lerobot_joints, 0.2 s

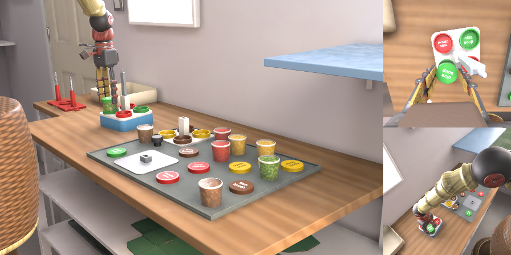R joints -25 32 28 80 0 39 25, 605 271 909, 1 0 -100, 1 -100 0, 58. Torso joints 283. Base. Camera -173 -1149 1259, 61 74 -29, 76 -64 -4
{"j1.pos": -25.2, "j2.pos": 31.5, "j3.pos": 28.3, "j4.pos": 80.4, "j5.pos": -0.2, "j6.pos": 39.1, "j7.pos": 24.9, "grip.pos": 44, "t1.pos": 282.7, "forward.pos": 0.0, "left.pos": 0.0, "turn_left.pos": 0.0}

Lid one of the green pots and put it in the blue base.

{"j1.pos": -25.2, "j2.pos": 31.6, "j3.pos": 28.3, "j4.pos": 80.3, "j5.pos": -0.1, "j6.pos": 39.1, "j7.pos": 24.8, "grip.pos": 54, "t1.pos": 282.6, "forward.pos": 0.2, "left.pos": 0.0, "turn_left.pos": 0.0}
